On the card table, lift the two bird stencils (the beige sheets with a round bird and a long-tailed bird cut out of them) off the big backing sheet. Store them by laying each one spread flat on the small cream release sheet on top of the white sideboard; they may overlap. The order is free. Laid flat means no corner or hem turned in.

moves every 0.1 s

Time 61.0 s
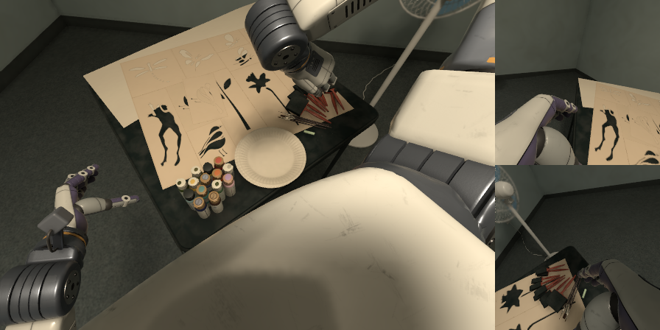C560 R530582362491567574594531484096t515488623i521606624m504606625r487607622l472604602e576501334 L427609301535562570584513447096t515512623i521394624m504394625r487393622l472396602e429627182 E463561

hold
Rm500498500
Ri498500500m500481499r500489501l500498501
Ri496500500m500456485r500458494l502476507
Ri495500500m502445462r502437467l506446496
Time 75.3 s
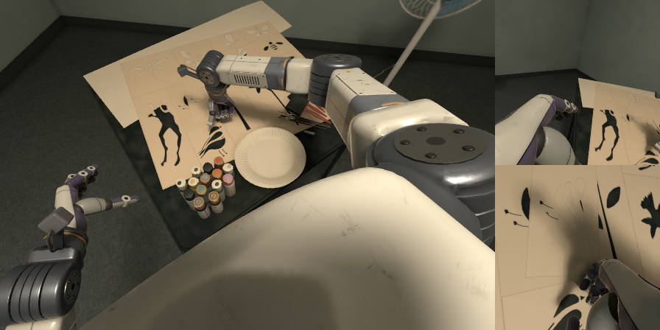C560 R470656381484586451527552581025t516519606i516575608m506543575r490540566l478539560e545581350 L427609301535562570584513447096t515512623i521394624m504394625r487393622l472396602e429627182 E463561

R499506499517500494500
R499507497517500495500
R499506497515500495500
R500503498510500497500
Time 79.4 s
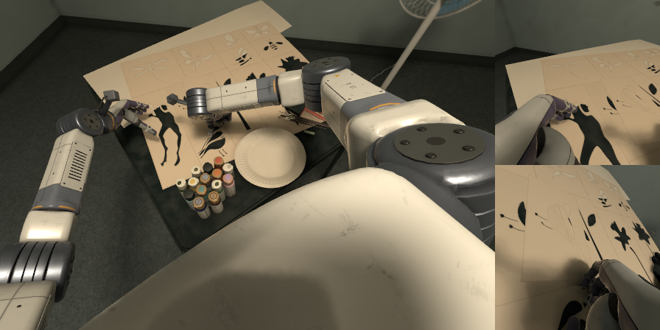C560 R470661382497600491531509595024t516520606i516575608m506543575r490540566l478539560e542584349 L418641374555579526543499410096t515512623i521394624m504394625r487393622l472396602e412601257 E463561

R503500505t501504500i501495500
R502500505i500495500
R502500504i500495500
R502500503t500502500i500495500
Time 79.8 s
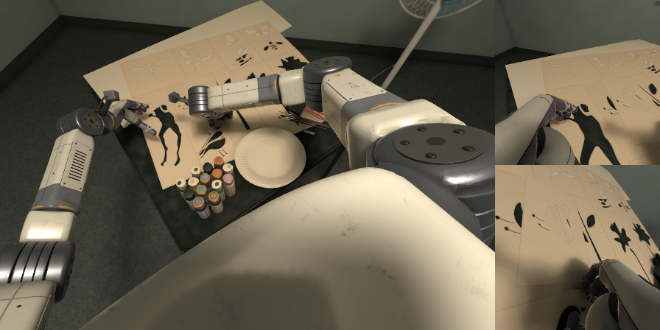C560 R471661384497600491531509595017t517524606i517569608m506543575r490540566l478539560e542583349 L418641374555579526543499410096t515512623i521394624m504394625r487393622l472396602e412601257 E463561

R502501503t500503500i500495500
R502501503t501504500i501495500
R501501503t501504500i501495500
R501500503t501504500i501495500
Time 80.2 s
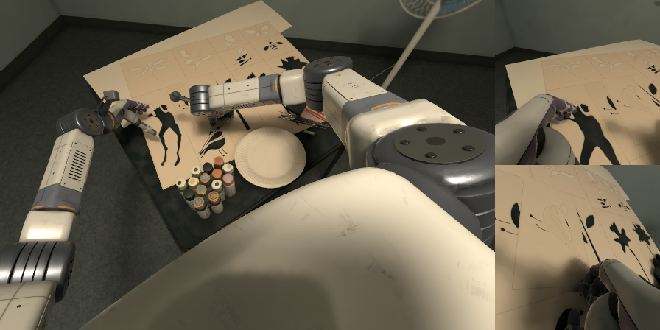C560 R472661385497600491531509595010t518528607i518562608m506543575r490540566l478539560e543583349 L418641374555579526543499410096t515512623i521394624m504394625r487393622l472396602e412601257 E463561

R501500503t500503500i500495500
R501500503t500503500i500495500
R501500503t500503500i501495500
R501500503t500504500i501495500
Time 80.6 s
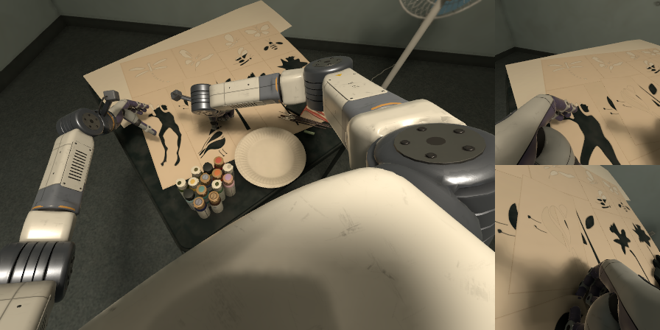C560 R472661386497600491531509595003t518532607i519557608m506543575r490540566l478539560e543583349 L418641374555579526543499410096t515512623i521394624m504394625r487393622l472396602e412601257 E463561

Rt500504500i501495500
Rt500504500i500495499
Rt500504500i501495499
Rt500504500i501495499
